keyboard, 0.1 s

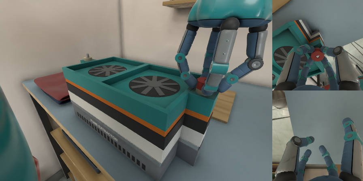R 313 15 43, 0 100 0, 100 0 10, 20, tips 0 -20 123, 75 0 122, 0 14 124, -32 0 123. L 108 75 176, -2 100 -2, 92 1 -39, 23, tips 0 18 123, 19 0 122, 0 -19 122, -18 0 123. Base. Head 47 27. Camera 244, 0 45 89, 100 0 0

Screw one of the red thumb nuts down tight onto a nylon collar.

L> e3 x15
